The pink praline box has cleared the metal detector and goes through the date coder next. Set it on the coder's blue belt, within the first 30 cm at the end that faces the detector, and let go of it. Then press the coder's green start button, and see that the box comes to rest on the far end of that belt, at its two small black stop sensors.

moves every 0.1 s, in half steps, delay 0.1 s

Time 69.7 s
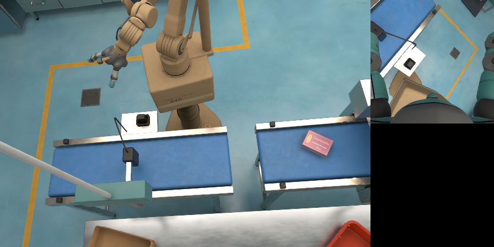C566 R387768432435573479470500595133t500420620i570540620m430540620e473739540

hold
R510502499500498500500
R526508496500496500500
R551516492502490500500
R575522489504486498500
R595528485504480498500
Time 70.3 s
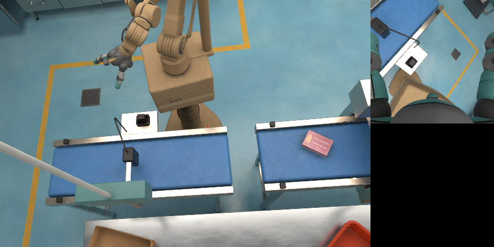C566 R394771431436573477466499594133t500420620i570540620m430540620e469740544

R603532483504478498500
R610534482506474498500
R612534482506472498500
R612534480506470498500
R612534482506470496500
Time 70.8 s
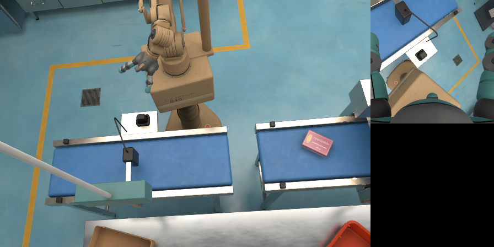C566 R422779427442575467446495584133t500420620i570540620m430540620e442745553

R612532482506468498500
R612534480506466498500
R612534480506466498500
R612534482508464499500
R614534482508462501500
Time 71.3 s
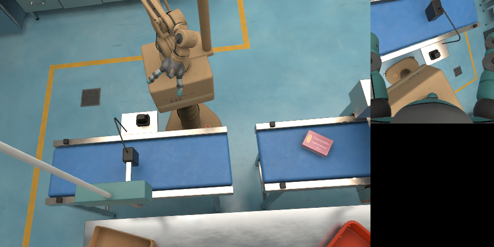C566 R450787422453576456425491565133t500420620i570540620m430540620e419740540

R614532482508462501500
R614532482506462498500
R612532482506460500500
R610532482506460500500
R610532482506460500500
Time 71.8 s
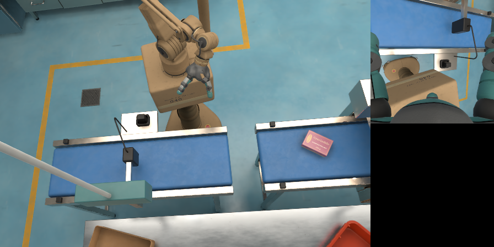C566 R479796418468578447408486536133t500420620i570540620m430540620e417730519

R608532482506460500500
R605532484506460502500
R605530484504460502500
R605530484504458502500
R606530482504458502500
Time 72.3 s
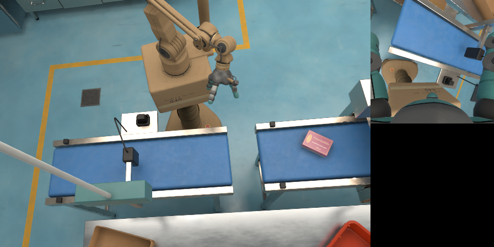C566 R507804414485580442402483501133t500420620i570540620m430540620e431723503

R606532482504460502500
R606532482504460502500
R605530484502460502500
R605530484502460502500
R606530482502460502500
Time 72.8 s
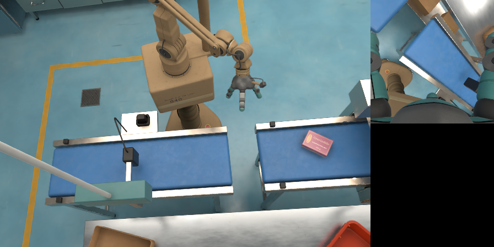C566 R534812409503581442408480467133t500420620i570540620m430540620e449720490

R608532480502458502500
R610532480500458502500
R610532482500460502500
R610532482500460502500
R612534480500462502500
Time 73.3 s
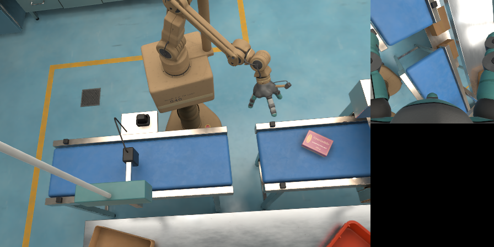C566 R562821405521582446426477437133t500420620i570540620m430540620e469724479

R612534480500462502500
R612532480500462502500
R612532480498464502500
R612532480498466502500
R612534480498466502500
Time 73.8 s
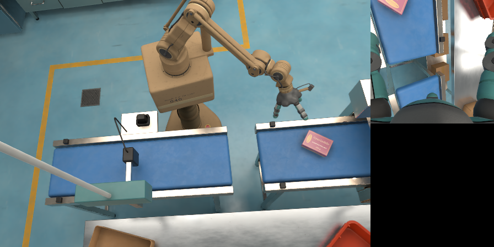C566 R591830400534582455451475417133t500420620i570540620m430540620e488733469

R612534480498468500500
R612532480498470500500
R610532480498470500500
R612534480498472500500
R608532480498476500500
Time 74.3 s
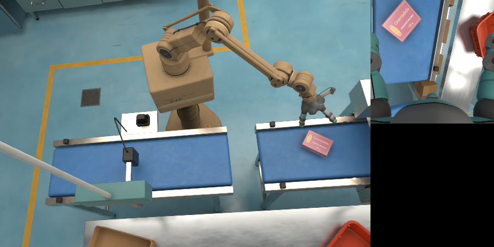C566 R619838396544582464476472407133t500420620i570540620m430540620e506750461

R600530481498478500500
R579522486498482498500
R555516490500488498500
R529508492
hold
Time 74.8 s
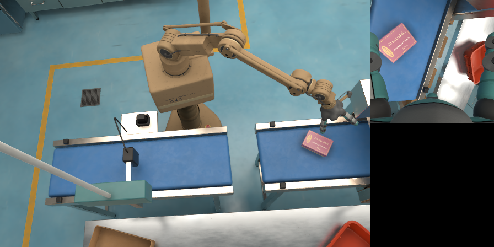C566 R640845392549582471490472405133t500420620i570540620m430540620e520770455

hold
R498498500
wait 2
R500500500
R500504500e500506500
R498514500e500516500
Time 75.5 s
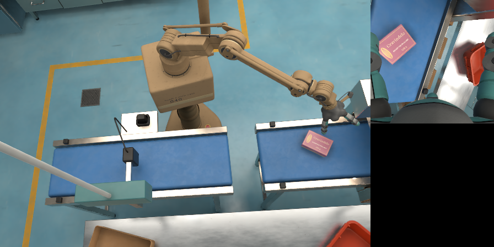C566 R641845392549582471490472405133t500420620i570540620m430540620e521772454

R498526500e500526500
R500536500e500536500
R500544500e502540500
R500548502e502542500
R498540500e500540500
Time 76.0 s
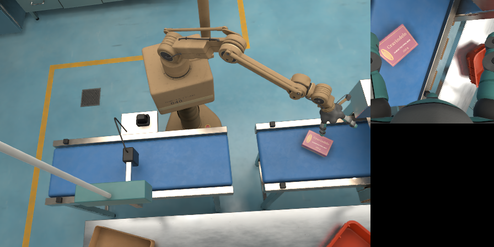C566 R641853392549582471490472405133t500420620i570540620m430540620e521780454

R498538500e500542500
R498544500e500546500
R500546500e500546500
R500540500e500542500
R500540502e500542500
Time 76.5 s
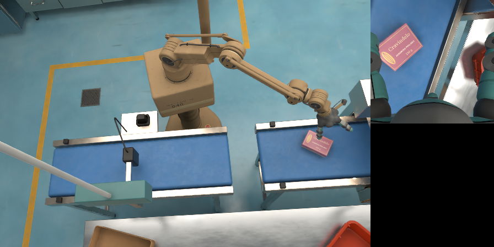C566 R641865392549582471490472405133t500420620i570540620m430540620e521791454

R498540502e500542502
R500542500e500544500
R500540500e500542500
R498540500e500540500
R498542500e500542500
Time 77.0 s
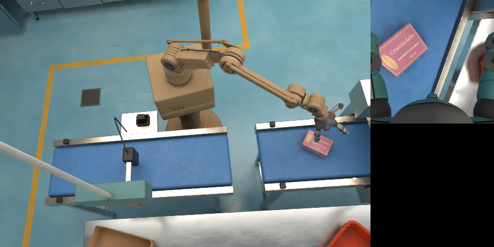C566 R641875392549582471490472405133t500420620i570540620m430540620e521802454

R500540500e500542500
R500538500e500540500
R500538502e500538500
R498536502e500536500
R498536500e500538500
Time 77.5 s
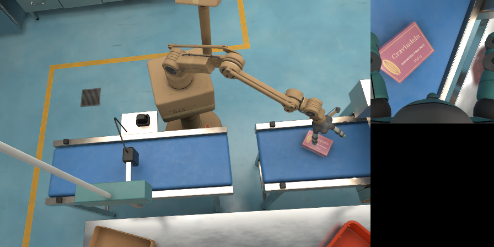C566 R641886392549582471490472405133t500420620i570540620m430540620e521813454

R498538500e500542500
R500540500e500544500
R500538500e500542500
R500530500e498536502
R498518500e498526502
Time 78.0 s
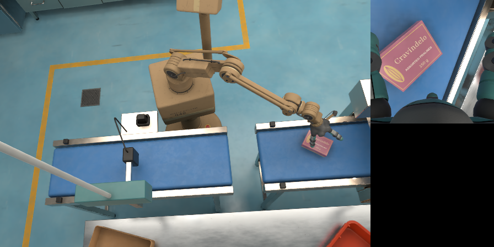C566 R641896392549582471490472405133t500420620i570540620m430540620e521823454

R498508500
hold
hold
hold
R500500502
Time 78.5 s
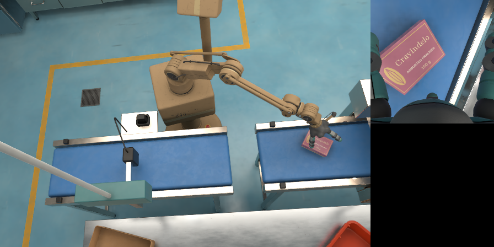C566 R641899392549582471490472405133t500420620i570540620m430540620e521827454

R500500500
R506510494
R513526485500500502500
R517548481502500504500
R517562481502500504500
R511558487502500502500
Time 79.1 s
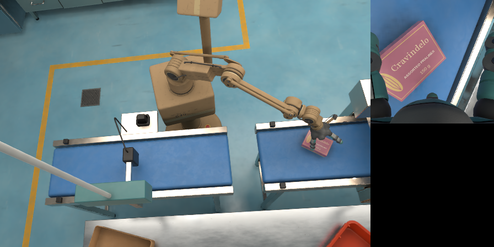C566 R643904389548583471491472404133t500420620i570540620m430540620e523834453

R504546494
R500534500
R500526502
R498516500
R498506500
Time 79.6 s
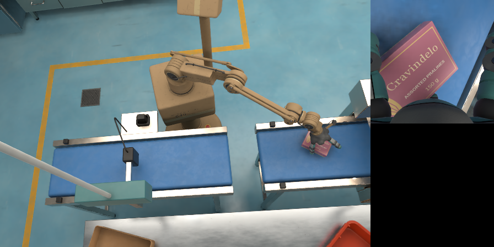C566 R645916388547584472491473404133t500420620i570540620m430540620e526844451

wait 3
Rt500502500m498501498
Rt500506501m505497502
Rt500507501m514492505
Rt500509501m514492505
Rt500510500m514492504
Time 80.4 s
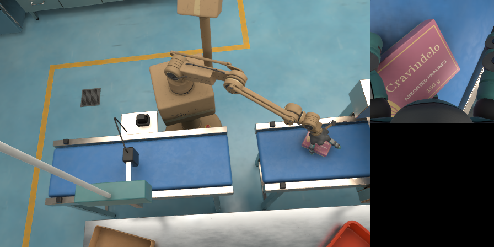C566 R645917388547584472491473404133t500425621i570540620m434538621e526844451

Rt500511500m514492503
Rt500512499m514492502
Rt500515499m514492502
Rt500519499m514492502
Rt500524499m514492502
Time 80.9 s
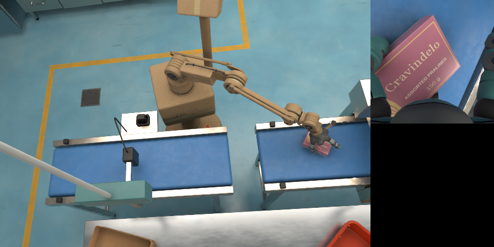C566 R645917388547584472491473404121t500433619i570540620m443533624e526845451

Rt500529498
hold
hold
hold
hold
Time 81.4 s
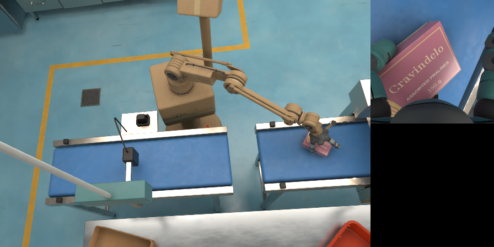C566 R645917388547584472491473404119t500440620i570540620m439535622e526845451

R498496502
hold
hold
hold
hold
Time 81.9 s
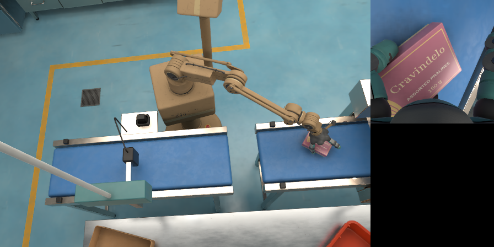C566 R645917388547584472491473404118t500442620i570540620m439535622e526844451

R498496500
R498488502
R496476502
R494462504
R494452504
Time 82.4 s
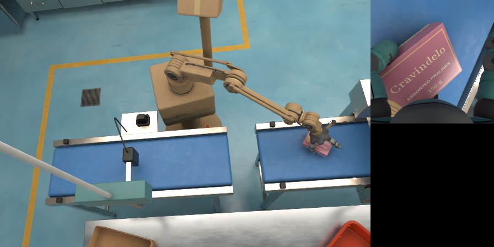C566 R644915388547584472491473404118t500442620i570540620m439535622e525842451

R494458504
R496468504
R498482502
hold
hold
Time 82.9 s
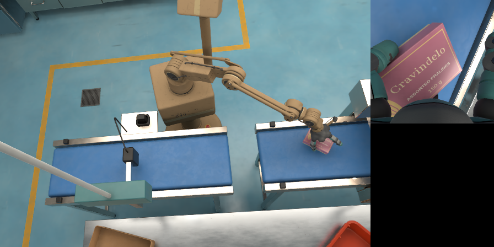C566 R643906388547584472491473404118t500443620i570540620m439535622e524836452

hold
R498498500500500502500
R496498500
R486496499
R470492498
R446488494500502500500
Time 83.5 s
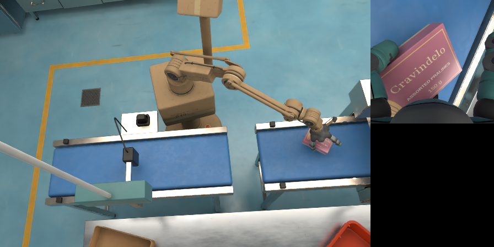C566 R642906388546584472491473404118t500443620i570540620m439535622e523835452

R428486491500504500500
R409484487500510500500
R397482487502514500500
R389482488502516500500
R387482486500516502500
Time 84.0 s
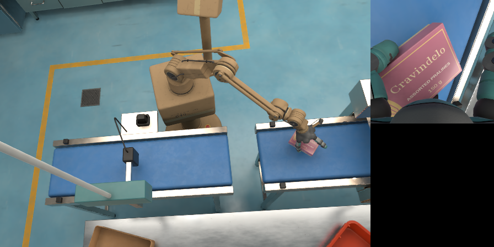C566 R620903385545584469484473405118t500443620i570540620m439535622e513817452

R387486486500518502500
R387488486500520502500
R387492486500522502500
R385494486500524502500
R385496486502524500500
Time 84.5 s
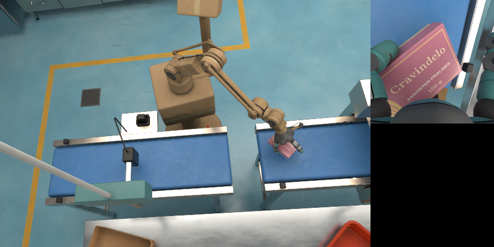C566 R591900382539584461468472409118t500443620i570540620m439535622e499801455

R387498486502524500500
R387500484500524502500
R387500486500524502500
R387500486500524502500
R387500484500524500500
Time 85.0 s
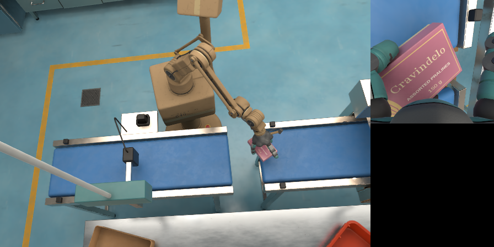C566 R561900378530584454450473418118t500443620i570540620m439535622e487792456

R387500484500524500500
R387500484502524502500
R387500486502524502500
R387500486500522502500
R387500484500520500500
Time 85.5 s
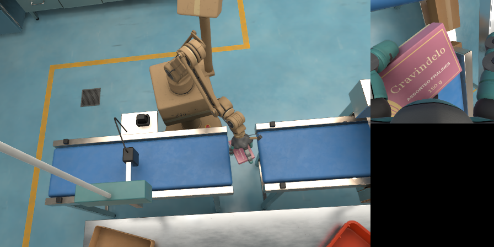C566 R532901374520584449434473430118t500443620i570540620m439535622e476786458

R387500484500520500500
R387500484500518502500
R387500486500516502500
R387504486500514502500
R389510484500512500500
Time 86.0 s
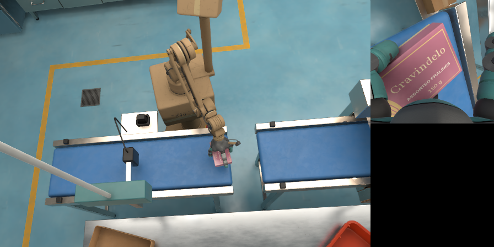C566 R503901371512584447424473441118t500443620i570540620m439535622e466783458

R393518484
R399528485
R421542488
R446548492502502502500
R474544496
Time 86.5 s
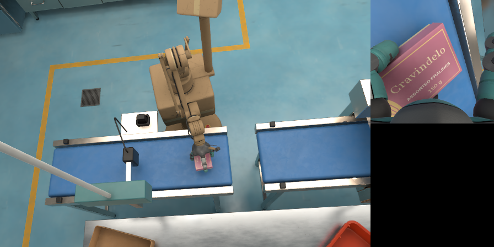C566 R478909367510584446422473444118t500443620i570540620m439535622e458785452

R490534499
R500524502
R502518502
hold
R500502500500500500500
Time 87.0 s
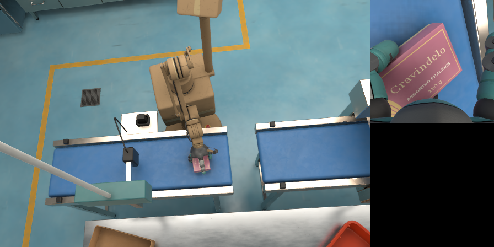C566 R476917367509584446422473444118t500443620i570540620m439535622e459790443

hold
hold
hold
Rt500490500m502499502
Rt500486501m490506496
Rt500477496m487508494
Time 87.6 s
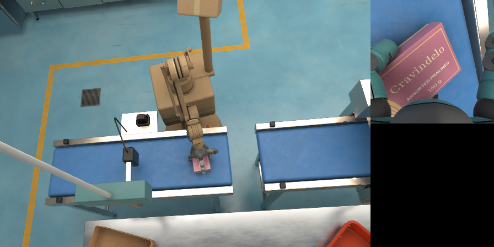C566 R476917367509584446422473444122t500438620i570540620m438536622e460790442

Rt500474490m487508493
Rt500479491m487507491
Rt500487495m491505493
Rt500494497m495503495
Rt500498499
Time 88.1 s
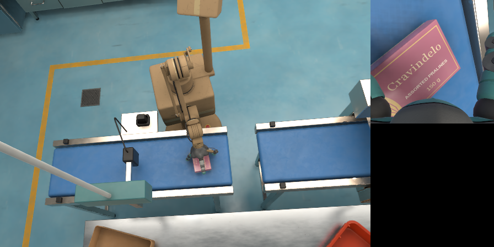C566 R476917367509584446422473444133t500408612i570540620m421545613e460790442

hold
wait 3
R500502500
hold
hold
hold
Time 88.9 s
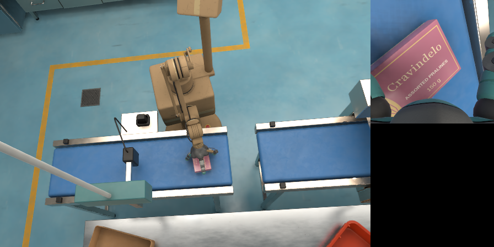C566 R476917367509584446422473444133t500407611i570540620m420546611e460790442

R500480500t500517508i497498500m515491508
R500456500t500519508i496498500m516491508
R494428502498500498500i496498500m515492507
R484408499496498496500t500510502i497498499m510494503
R470398496494498494500t500507500i497498499m507496501
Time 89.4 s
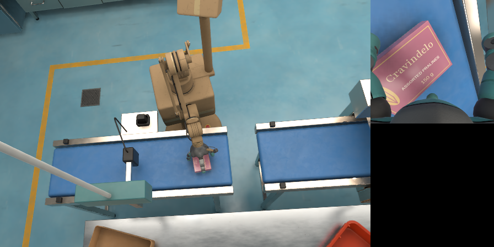C566 R476909367510584446422473444132t500424619i566538620m433539618e457785450

R460398495493500491500t500506500i497498499m505497500
R450402492491500491500t500506500i496498500m505497500
R440408492489500491500t500506500i495497500m505497500
R433414489485500491500t500506500i495497500m505497500
R427418487483502491500t500506500i495497500m505497500
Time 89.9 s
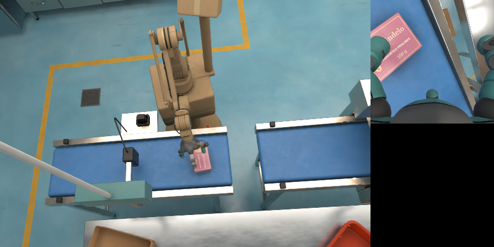C566 R465883365516580442420476445115t500434619i560535619m442533619e449776476

R423420484480504493500t500506500i495497500m505497500
R419426484480506493500t500506500i495497500m505497500
R415430486478506494500t500506500i495497500m505497500
R411434484476508496500t500506500i495497500m505497500
R409438481476510498500t500506500i495497500m505497500
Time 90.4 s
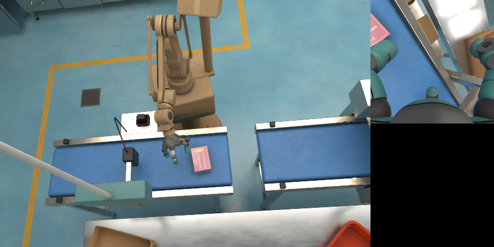C566 R445863362519569430417473451098t500442619i553531619m449530619e447775491

R407442481476512498500t500505500i495497500m505497500
R405448479476514500500t500505500i495497500m505497500
R401452479476516502500t500505500i495497500m504497500
R399456479478516504500t500505500i495497500m504497500
R399460479477516506500t500505500i496497500m504498500
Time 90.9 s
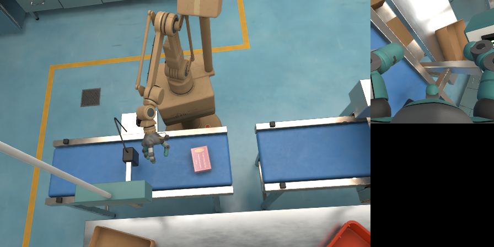C566 R422849357512553416413465466083t500450619i546527619m455526619e448775493

R399466477479518507500t500505500i496498500m504498500
R398470475481518507500t500504500i496498500m504498500
R396476474483518507500t500504500i496498500m504498500
R394480474485516507500t500504500i496498500m504498500
R396486472487514507500t500504500i496498500m504498500
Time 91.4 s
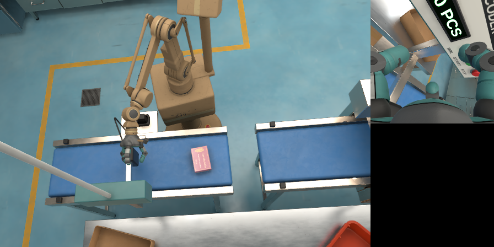C566 R395840351497538407411456485070t500457619i541524619m460523619e444775485

R402492473490512505500t500504500i496498500m504498500
R423498478t500504500i496498500m504498500
R449500488t500504500i496498500m504498500
R474500494t500504500i496498500m504498500
Rt500504500i496498500m504498500
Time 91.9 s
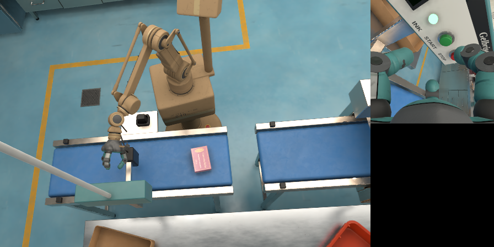C566 R373838345489531406412453495059t500462619i536521619m465520619e435777475

Rt500504500i496498500m504498500
Rt500504500i496498500m504498500
Rt500504500i496498500m504498500
Rt500504500i496498500m504498500
Rt500504500i496498500m504498500
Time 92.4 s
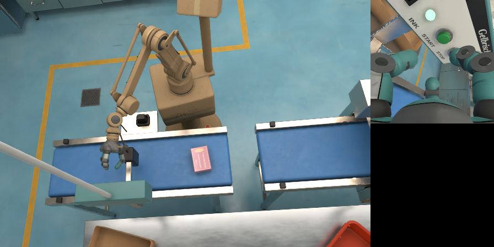C566 R372838344488531406412453495047t500468619i531518619m470517619e435777474

Rt500504500i496498500m504498500
Rt500504500i496498500m504498500
Rt500504500i496498500m504498500
Rt500504500i496497500m504497500
Rt500505500i496497500m504497500
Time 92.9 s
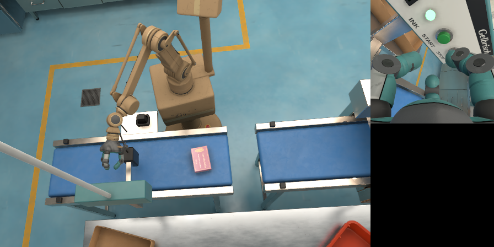C566 R372838344488531406412453496036t500474619i526515620m475514620e435777474

Rt500505500i495497500m505497500
Rt500505500i495497500m505497500
Rt500505500i495497500m506497503
Rt500505500i494496503m506496502
Rt500505500i494496502m507496500
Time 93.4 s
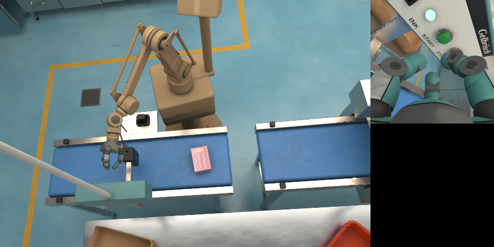C566 R372838344488531406412453496023t500481620i520512620m481511621e435777474

Rt500505500i493496500
Rt500505500i493496497m505497498
R493502489t500505500i495497498
R486504475t500505498
R481508459t500505498
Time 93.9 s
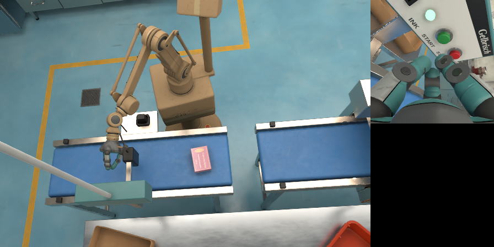C566 R372838344488531406412453496007t500488620i513508622m487507622e434777473

R482508449
R488506449m498501501
R495502458t500499500i502501501
R500500470t500503498i495497497m504497497
R502498478t500499501i502501501m499501501
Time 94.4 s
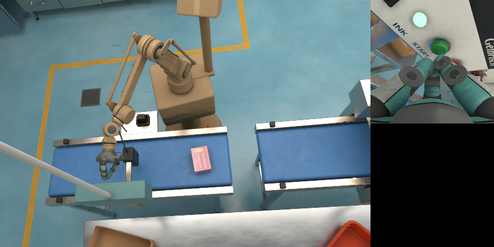C566 R368840332488531406412453495004t500492619i512507621m487507622e429781464

R501498482t500501500i499500500m501500500
R501500482
R501500488
R501502490
hold
